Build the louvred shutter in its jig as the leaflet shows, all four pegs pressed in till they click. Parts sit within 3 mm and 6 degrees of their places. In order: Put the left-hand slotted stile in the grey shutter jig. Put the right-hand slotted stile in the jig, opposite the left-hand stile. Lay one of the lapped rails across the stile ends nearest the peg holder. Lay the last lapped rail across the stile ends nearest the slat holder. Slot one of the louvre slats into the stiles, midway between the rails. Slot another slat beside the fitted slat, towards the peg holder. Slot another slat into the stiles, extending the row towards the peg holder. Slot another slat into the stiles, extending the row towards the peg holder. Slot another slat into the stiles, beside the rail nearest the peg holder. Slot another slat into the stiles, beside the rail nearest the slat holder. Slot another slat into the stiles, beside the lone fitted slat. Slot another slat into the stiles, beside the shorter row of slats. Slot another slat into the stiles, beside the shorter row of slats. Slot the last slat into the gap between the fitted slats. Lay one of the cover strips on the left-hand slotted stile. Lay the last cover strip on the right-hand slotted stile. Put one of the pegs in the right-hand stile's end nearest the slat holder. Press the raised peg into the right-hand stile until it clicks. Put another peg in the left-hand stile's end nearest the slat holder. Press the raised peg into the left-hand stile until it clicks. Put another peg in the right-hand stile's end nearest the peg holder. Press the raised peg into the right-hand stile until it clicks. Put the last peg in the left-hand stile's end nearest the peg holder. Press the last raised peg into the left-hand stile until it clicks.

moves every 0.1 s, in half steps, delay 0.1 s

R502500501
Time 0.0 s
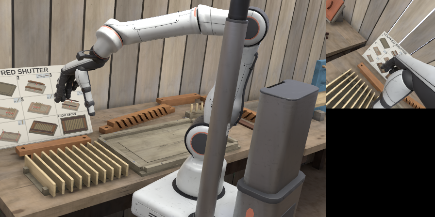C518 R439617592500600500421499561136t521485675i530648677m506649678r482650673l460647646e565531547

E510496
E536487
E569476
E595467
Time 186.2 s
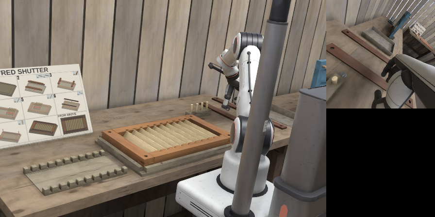C518 R607662753496600496579505561031t523530658i523603659m509562606r486557594l470555584e586560632

R522522527
R508508509
hold
hold
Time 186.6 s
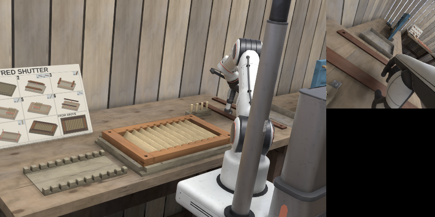C518 R611667758499600500579501561031t523530658i523603659m509562606r486557594l470555584e587566637

R500496497501500498500
hold
R500498497
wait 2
R498496496
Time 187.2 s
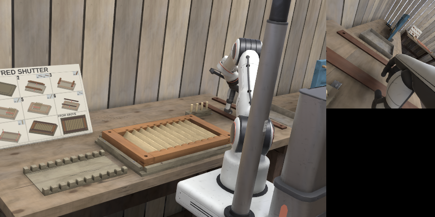C518 R611667758500600500579500561031t523530658i523603659m509562606r486557594l470555584e586566637

hold
hold
hold
R501512498
R503528497
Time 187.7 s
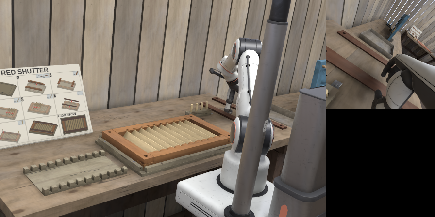C518 R611666758500600500579500561031t523530658i523603659m509562606r486557594l470555584e586566636

R503532497
R503524497
R500520497
R500518497t501503497i501498497
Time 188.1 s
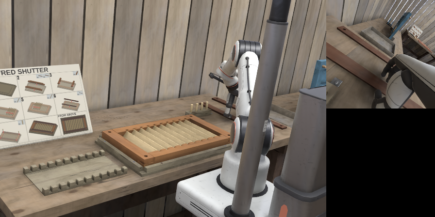C518 R611673758500600500579500561031t523530658i523603659m509562606r486557594l470555584e587568638

R498512499t501508497i501492497
R500504497t500501500i499500500
R500502497t500505498i500495498m500500498r500500498l500500499
Rt501513495i502488495m500499495r500500496l500501497
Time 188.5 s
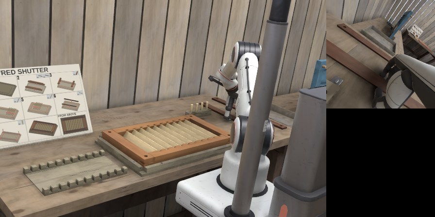C518 R611676758500600500579500561023t523536655i524598656m509562606r486557594l470555584e587569639

Rt503522491i504480491r500500496l501501496
R500496497t503522492i504479492m500500495r500500496l501501496
R500486497t503522492m500500495r500500496l501501497
R500476497t502523491i503479491r500500496l501501497
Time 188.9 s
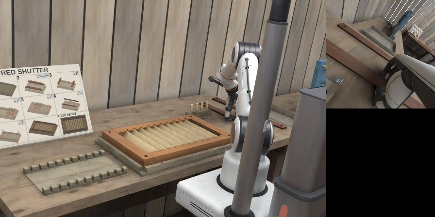C518 R611677758500600500579500561018t524539654i525594655m509561600r486557589l470557580e587569639

R498462496500498500500m500500496r500501496l500501497
R495450490m500500496r500501496l500501497
R481436476500494500500
R467426462500488500500m500500496r499501496l500501497
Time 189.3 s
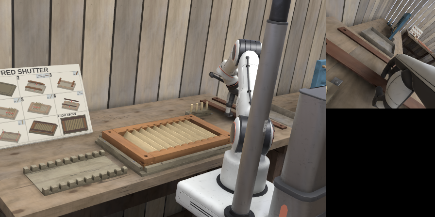C518 R611670757500600500579500561017t524539655i524594655m509562595r486558584l470558576e587566637

R456422447500484500500
R449428439500482500500m500501497r499501497l500501498
R442444430500480500500
R437458423497476500500m500502498r500502499
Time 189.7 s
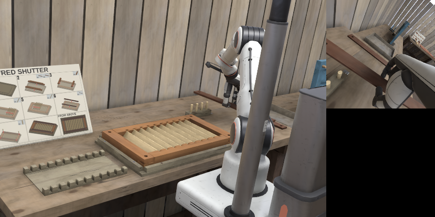C518 R602654747500600501572499570018t524539655i524594655m509562591r486559580l469559573e584551624

R432474422497476500500
R431482421499476502500
R431490418497474503500
R429492417496474502500
